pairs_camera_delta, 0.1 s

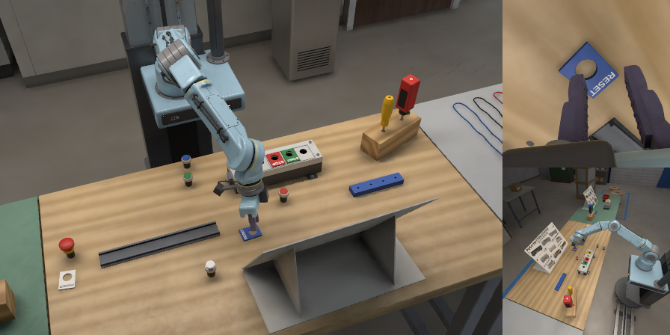R 10 137 1456, 13 88 47, -14 48 -87, 30. Base. Camera 1170, -2 -71 -70

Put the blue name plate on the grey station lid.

position x=+5 y=-3 z=+3 rotation rx=+5.7 ry=+19.9 rz=+12.8 grip=+34 | base forward=+0 left=+0 turn_left=+0.0
